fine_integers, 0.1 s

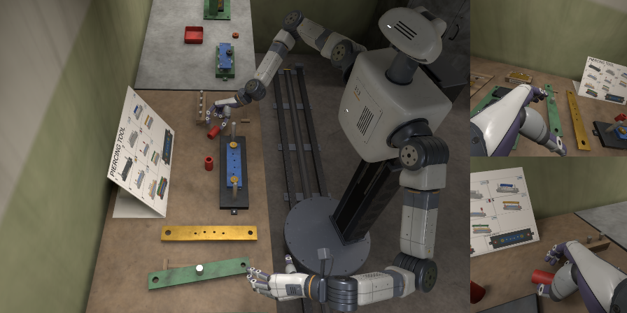R 515 -364 60, 49 46 -74, 69 -73 0, 47, tips 15 16 125, 24 78 125, 6 78 126, -10 40 66, -22 39 59. L 544 341 227, 7 -77 -64, -100 -9 0, 96, tips 15 12 123, 21 -106 124, 4 -106 125, -13 -107 122, -28 -104 102. Base. Camera 788 676 1219, -21 -58 -79, -96 28 4
51477,-36376,6028,-25134,-9990,-9676,4688,1520,1590,12470,2377,7770,12532,610,7786,12559,-959,3991,6636,-2153,3929,5905,54415,34141,22710,17830,-16345,8358,9600,1504,1197,12309,2111,-10565,12424,398,-10619,12530,-1255,-10690,12154,-2814,-10437,10222,0,0,0

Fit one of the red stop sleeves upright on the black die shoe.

51477,-36376,5630,-25132,-9996,-9676,4712,1530,1567,12470,2374,7776,12530,607,7792,12555,-960,3994,6650,-2140,3929,5909,54416,34132,22709,17829,-16344,8358,9600,1500,1196,12309,2112,-10563,12425,398,-10616,12531,-1257,-10692,12153,-2816,-10436,10223,0,-1,-1
